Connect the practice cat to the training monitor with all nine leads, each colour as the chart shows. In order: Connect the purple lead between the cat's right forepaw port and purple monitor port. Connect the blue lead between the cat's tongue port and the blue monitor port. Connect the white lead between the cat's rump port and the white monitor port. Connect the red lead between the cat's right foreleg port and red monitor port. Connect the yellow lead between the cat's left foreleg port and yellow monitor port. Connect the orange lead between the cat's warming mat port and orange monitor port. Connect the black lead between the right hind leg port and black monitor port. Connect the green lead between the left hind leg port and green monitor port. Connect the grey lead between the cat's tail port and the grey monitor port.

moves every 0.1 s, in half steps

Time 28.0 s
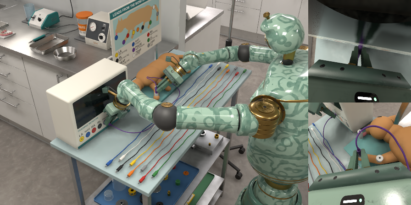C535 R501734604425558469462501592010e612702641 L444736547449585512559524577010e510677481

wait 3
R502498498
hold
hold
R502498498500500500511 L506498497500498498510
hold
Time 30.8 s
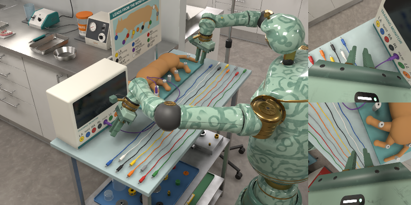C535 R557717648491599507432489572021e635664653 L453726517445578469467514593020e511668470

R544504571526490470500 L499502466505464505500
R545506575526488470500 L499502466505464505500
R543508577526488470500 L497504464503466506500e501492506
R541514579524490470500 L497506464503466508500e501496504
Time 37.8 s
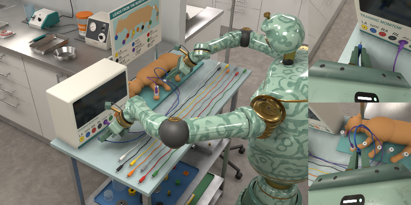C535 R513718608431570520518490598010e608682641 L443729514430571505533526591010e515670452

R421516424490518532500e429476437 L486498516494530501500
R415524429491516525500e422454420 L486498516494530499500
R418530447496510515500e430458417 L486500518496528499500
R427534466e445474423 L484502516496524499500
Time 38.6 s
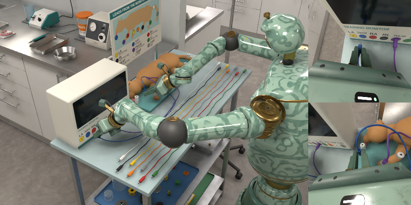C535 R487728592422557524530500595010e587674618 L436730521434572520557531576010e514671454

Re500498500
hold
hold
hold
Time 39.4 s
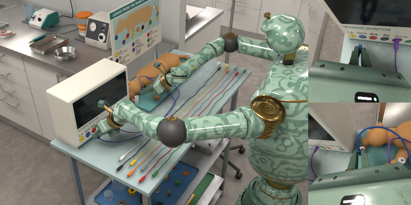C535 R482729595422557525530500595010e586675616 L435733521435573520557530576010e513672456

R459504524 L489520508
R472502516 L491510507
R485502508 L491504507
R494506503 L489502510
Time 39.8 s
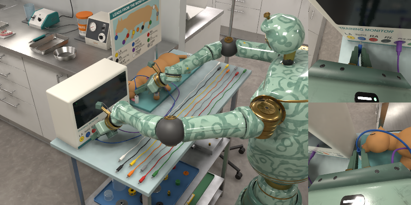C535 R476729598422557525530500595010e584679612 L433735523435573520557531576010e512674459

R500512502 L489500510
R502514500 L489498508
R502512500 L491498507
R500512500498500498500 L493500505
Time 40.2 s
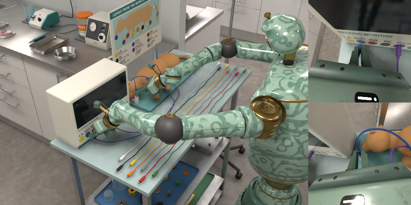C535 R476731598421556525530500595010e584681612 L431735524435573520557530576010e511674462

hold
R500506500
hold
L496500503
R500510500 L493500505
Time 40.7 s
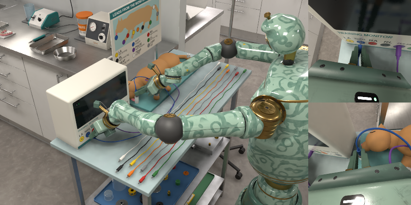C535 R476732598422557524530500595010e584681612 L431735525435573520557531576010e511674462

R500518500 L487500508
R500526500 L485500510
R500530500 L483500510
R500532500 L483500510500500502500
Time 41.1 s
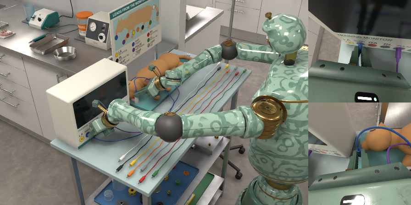C535 R476734598421556525530500595010e584683612 L429735526435574519557530576010e511675465

R500528500 L483502510
hold
hold
R500510500 L496500501
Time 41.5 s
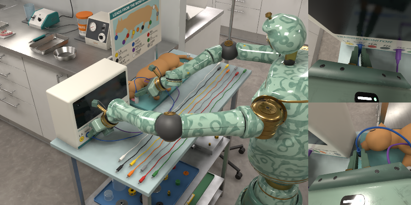C535 R477734598420555525530500596010e584683612 L429735526435574519557531576010e511675466

R500496500 L503500495
R500492500 L505500495
R500492502
hold
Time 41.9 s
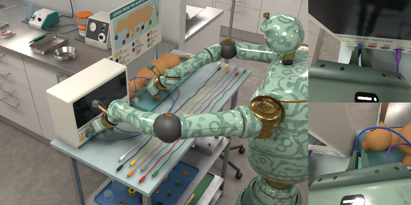C535 R476734598422558524530500595010e584682612 L429735526434573520557531576010e511675464

hold
R502498500500500500500 L502498500500500500500
hold
hold
hold
L502498500
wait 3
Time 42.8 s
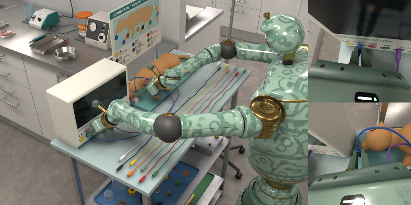C535 R476734598422558524530500595010e584682612 L429735526434573520557531576010e511675464

R502498500500500500510 L502498500500500500511
hold
hold
hold
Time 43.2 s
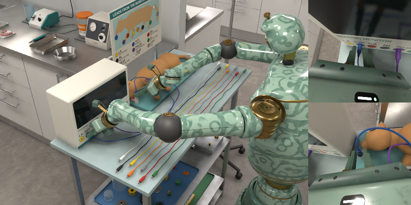C535 R477733598422558524530500595020e584682612 L429735526434573520557531576021e511675464

R504498499 L502498498
R514486496500498502500 L511490494
R529472492502498502500 L523480491500498498500
R553466487502498498500 L529474488500492498500
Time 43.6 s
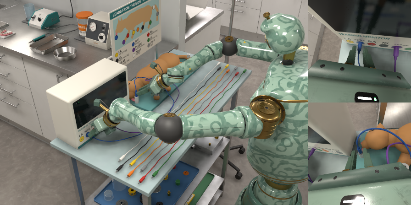C535 R479731597422557524529500596020e585679615 L431733525435573520557530576021e512673462

R575466487503496494500 L530476484502486500500
R593466501506490485500 L530482486504478497500
R602466520509486477500 L526486484506472497500
R606470538510482470500e565426562 L524488486506468497500
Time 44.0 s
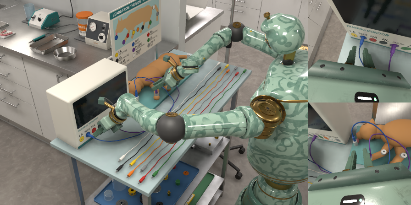C535 R500723599427565521521492597020e594667627 L438729521433574511543527586021e513670458

R602476550512480468500 L522490487506468497500
R595480559511478466500 L522492487506468497500
R590484564511478464500 L520494487506468497500
R582488565513480464500 L518494487505470495500
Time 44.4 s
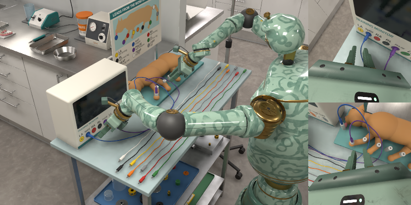C535 R518719609439578517506483598020e609656638 L442728519433575500525522594021e513668459

R578490566513480466500 L518496487507470495500
R574492564511478466500 L518496487508468497500
R570492567511478466500 L518496487506468497500
R566494567513480466500 L518496487506470497500
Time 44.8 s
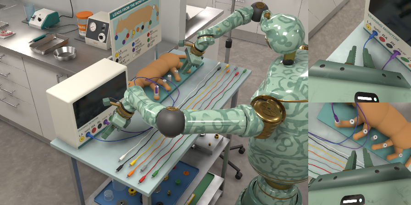C535 R535717625459590517483474595020e621650643 L446727516437577488500515599021e512667461

R566494567513480466500 L518498487506470497500
R564496568511480464500 L518498485506468497500
R562498570511478464500 L518498487506468497500
R560500570513478466500e520478497 L518498487505470495500
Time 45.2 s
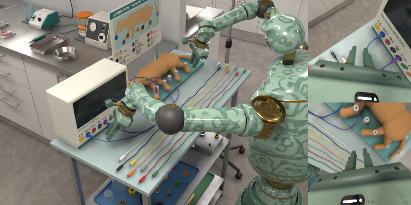C535 R546717637477595519465473590020e627646645 L449727514442579480481511598021e512666463

R560500570513480466500e516480496 L518500487505470495500
R561500572513480466500e517496504 L518500485506468497500
R561502574513480466500e514514512 L518502485506468497500
R561506578513480466500e514522516 L518502487506470497500
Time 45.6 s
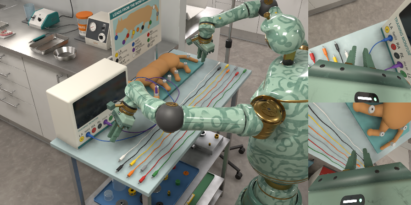C535 R561717654498596527444477579020e631646646 L453727511451582470457507590021e512665465

R562506580513480466500e514520514 L520502487508470497500
R562510580513480466500e514522514 L520504487508468497500
R562514584513478466500e519530518 L520504485506468497500
R565518590513480466500e519532518 L520506485506470497500
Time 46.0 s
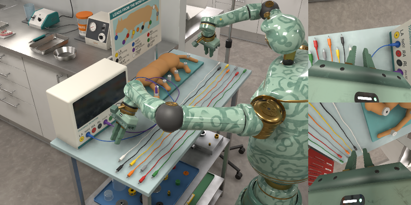C535 R572719669514593535429485569020e635651649 L457728508459584465440503580021e512665466

R568526594514480468500e517536518 L520508485506470497500
R566534594512480470500e516534516 L520510483506468497500
R563542590510484472500 L520514485506470497500
R551552576509488479500 L518516487506472497500
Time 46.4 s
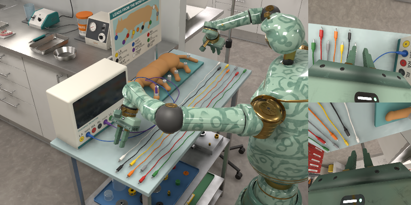C535 R586726688528585544419496558020e639658652 L461731505468587461424501565021e512667466

R540558557506492487500e510546513 L516520488506476497500e498506500
R523550533503496494500e508544511 L511520492504486497500e498514498
R512538514502498498500 L508518497502494498500
R503518504 L504510497
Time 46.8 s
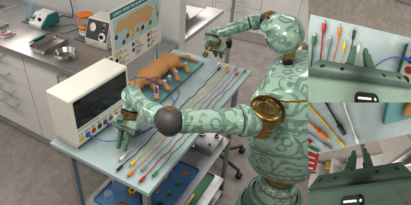C535 R591737697532582548416500555020e640665654 L464735504475588460416501555021e511669465

R502506500
hold
hold
hold
R501516496500502500500 L500518498500498502500
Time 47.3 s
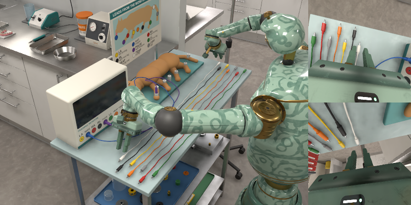C535 R591738697531582548416500555020e640666655 L464736504475588460416501555021e511670465

R501534496 L498534498
R501540496 L498540500
R500534498 L500534500
R502526498 L502526500
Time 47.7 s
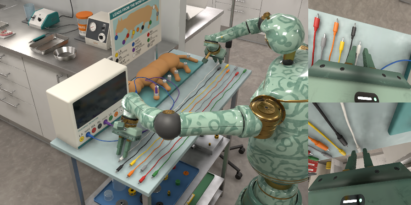C535 R591746696532582548417500555020e638670655 L463744503475588460416500554021e511674466

R502516500 L502518500
R502510500 L502508500
L502502500
hold
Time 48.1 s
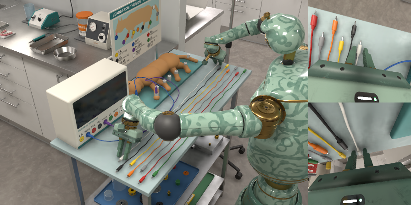C535 R592748696532582548417500555020e638671655 L463746504474588460416500554021e511675466

R500498498500500500479 L500500498502500500479
hold
R500500500
R502500500 L502500500
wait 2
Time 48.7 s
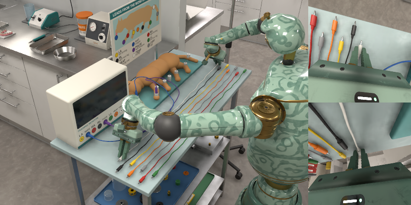C535 R591748696532582548417500555010e637671655 L463746503475588461416500554010e511675466

hold
R502484500 L502488500
R500466498500502502500 L502474502
R495452495499506508500 L503464508500508500500
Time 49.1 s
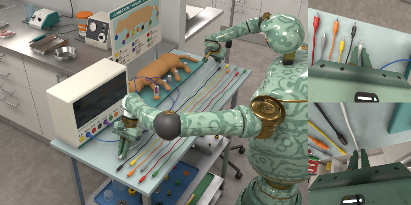C535 R591743696531582547417499556010e638669655 L463742504474589461416500555010e511674466

R493450491496510515500 L506466517500518500500
R488448490491516523500 L510470527500526500500
R486450490490520530500 L511476535500530500500
R482454490490520532500 L509480537500530500500
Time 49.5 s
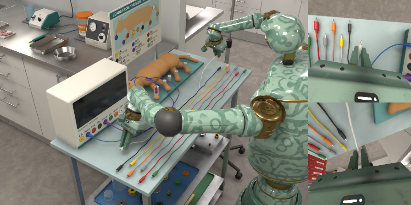C535 R588733694521589539426488566010e644665655 L465737510467588466429500570010e511670465

R481460491490520530500 L509486537500530500500
R479462493490520530500 L509488535502532500500
R477466495492520531500 L509490533502532500500
R477470493492522531500 L508490531502530498500
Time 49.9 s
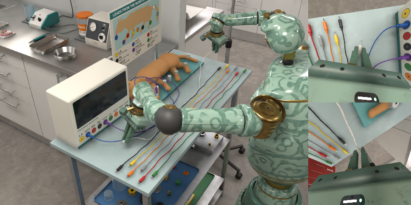C535 R583725692505595532440478577010e649665656 L467734517461588475446500584010e511668466

R475472493490520532500 L509492533502530498500
R473474496490520532500 L506494531502530500500
R471476496490520532500 L506494529500532500500
R471478496490520532500 L508494529500532500500
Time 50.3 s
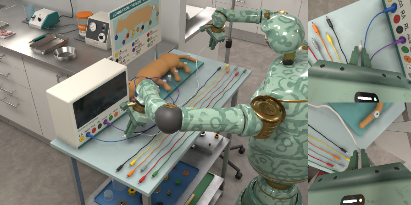C535 R577720691488596525459472587010e653666656 L468733524456589484467501594010e511668466

R471482496490520532500 L508494531502530500500
R469484496490520532500 L506496531502530500500
R467484497490520532500 L506496531502530498500
R465486499490520532500 L504496532500532498500
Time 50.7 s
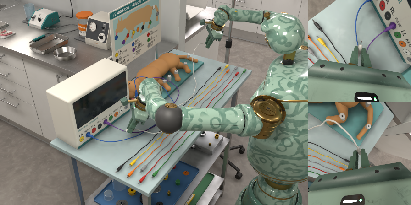C535 R570717691470593522479471593010e656669656 L469732531455589495489500599010e511668467

R465490499490520532500 L504496532500532500500
R466492501490520532500 L506496531502530500500
R464494501492520531500 L506496531502530500500
R464496501492520531500 L506496531502532500500
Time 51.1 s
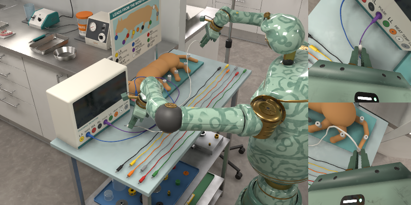C535 R564716691455587522497474597010e657672657 L470732537454589504509501600010e511668467

R462498501490520532500 L505496534502532500500
R460500504490520532500 L505498534502530498500
R460502506490520532500 L503498536500530498500
R458506506490520532500 L503498538502532500500
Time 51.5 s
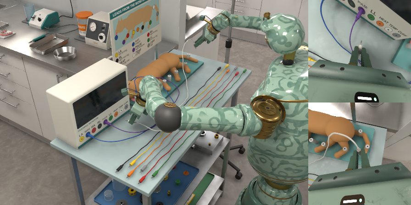C535 R554716692438575525519484597010e657677657 L471731546458589515534501594010e511668469

R457508508491522534500 L504498540502532500500
R455514508493522533500 L502500542502530500500
R453520513492520531500 L500500544502530500500
R450528517493516525500 L495500547502526500500
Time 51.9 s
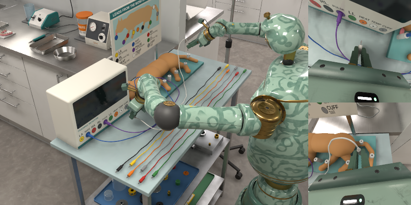C535 R544720694427561530536497593010e655682657 L471731555462589524554500584010e510670473

R450532519496512517500 L491502548500520500500
R460530518499506508500 L487504538500512500500
R474524514 L487504526
R487512506 L494500513
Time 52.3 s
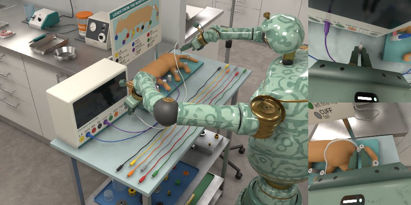C535 R536726698425558532540500592010e646687656 L468732562465590527560500580010e510671480

L498498502
R502498500
hold
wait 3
R483510510 L495506505500500502500
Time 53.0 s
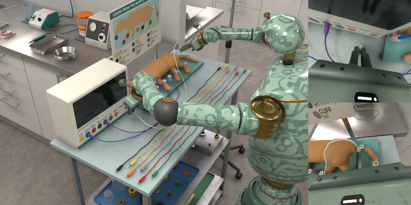C535 R536726698425558533540500592010e646687656 L468732562464589527560500580010e510671481

R467520521 L487512510
R457518524498500500500 L484514512502500502500
R461508522 L486512512
R474500514 L489508510503500504500
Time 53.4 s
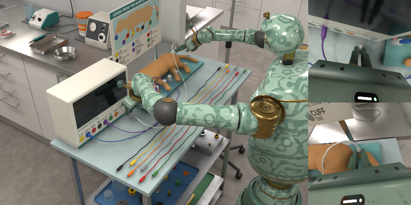C535 R528729703425558532539501592010e635689654 L465735565463589528560500580010e510674483

R485502508 L491504509
R495506505 L489500508
R498510500 L489498508
R502512500 L489498508
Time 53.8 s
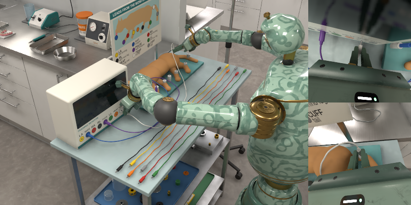C535 R526730704425558532539500592010e632690653 L462736566462588528560500580010e510675486

R502514500 L491500509
R500514500 L493500507
hold
hold
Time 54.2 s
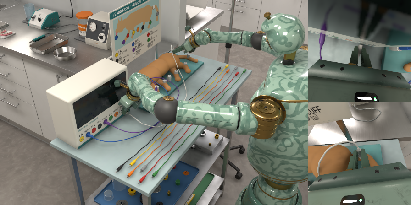C535 R526732704424557532539500592010e631691652 L461735567462588528560500580010e510675488

L500500502500500500500
R502506500 L498500502
R502512500 L495500505
R502520500 L489500510
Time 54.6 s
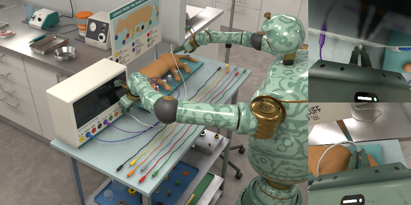C535 R526732704424556533539500592010e631692653 L461735567463589528560500580010e510675488

R500528500 L486500512
R500532500 L484500512
R500536500 L482502515
R500530500 L484502512
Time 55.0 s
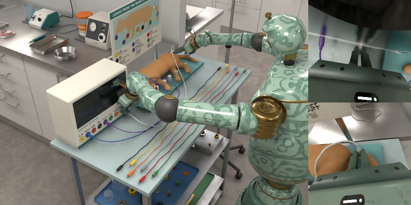C535 R527733704423555533539500592010e631693652 L460735568463589527560500580010e511676491

hold
hold
R500512500e498488502 L497502505
R500496500 L504500497
